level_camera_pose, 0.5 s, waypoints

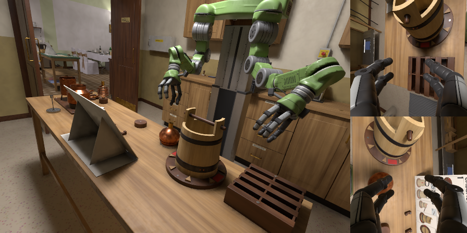R -4 228 840, -5 82 -57, -61 -48 -63, 69, tips 18 -42 147, 18 42 147, -18 42 147, -18 -42 147. L 320 225 533, -56 83 -9, 60 48 64, 68, tips 18 42 147, 18 -42 147, -18 -42 147, -18 42 147. Base. Camera 484, 4 35 94, 99 -11 0
R499557460495582443439452437069t500500500i500500500m500500500r500500500 L580556383444583491560548564068t500500500i500500500m500500500r500500500 B500500500

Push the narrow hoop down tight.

R496549465486579440443444440070 L586549381441579483557556560069
